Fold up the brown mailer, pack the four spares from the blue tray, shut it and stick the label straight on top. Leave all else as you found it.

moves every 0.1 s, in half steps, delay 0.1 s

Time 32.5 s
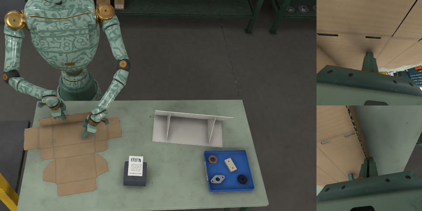C556 R394919504521598503481501598003e320873539 L425927478454584473518479404000e478849551

R500496513 L575452505489502506500
R501498527501498502500 L595470507486502508500
R500500538 L602484507486502511500
R498502542 L603496505486502511500e548518551
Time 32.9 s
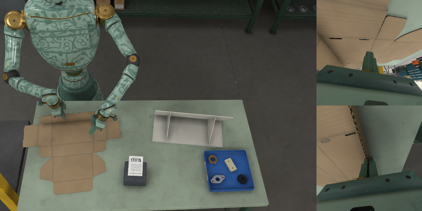C556 R394918506521598503483501598003e319873540 L439917479451581468518473405000e492845558

R499502544503498500500 L602506507487502510500e535518544
R500502536 L583524509492502506500
R502502522 L561538510
R499504511503498500500 L533530507498500501500
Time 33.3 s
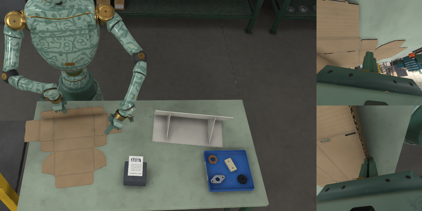C556 R394918515521598503482501598003e316875542 L460918480445574462518466408000e499849567

R499504506 L510510503
R500502503
hold
hold
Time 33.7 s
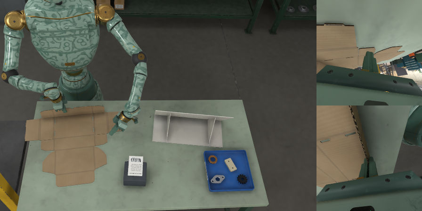C556 R394919516521598503481501598003e316876543 L464922481444574462518466408000e499852568

R498492501502498496500 L494522492
R496482501503498490500 L490540487500502500500
R493476498505500486500 L490530490
R494476499505500486500 L495510497
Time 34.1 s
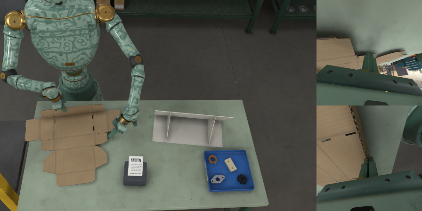C556 R393916516525597504481501598003e315875543 L463927480444574462517466408000e494855566

R496484501 L485500497
L472498494500500497500
L465498492501498494500
L464494493501496492500
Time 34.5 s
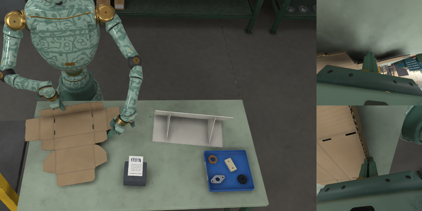C556 R392914516529596505481500598003e312875543 L459928478445575462517466408000e492855564

L469468496501496489500
L473444498503496488500e527444486
R507502502500496497500 L468442497503498488500e518440481
R507508502500498500500 L458452495503498490500e503452478
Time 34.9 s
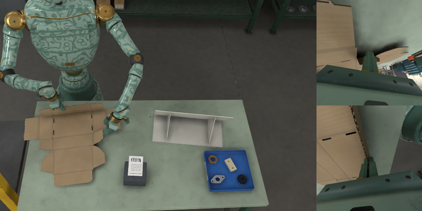C556 R392914516528596505482500598003e312874543 L453920477453579462517466408000e495849562

R505514503498498504500 L447472491501498494500
R504516502499498508500 L439492490
R504516502500498510500 L433510489
R504514502501498507500 L436526489
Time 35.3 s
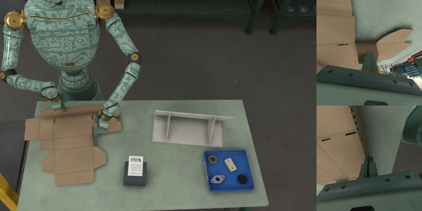C556 R393917516523597504482501598003e314875543 L441916475456581461517465408000e493842557

R504510502 L444538490
R501506502 L455542495
L470538498
L483530498500500500500
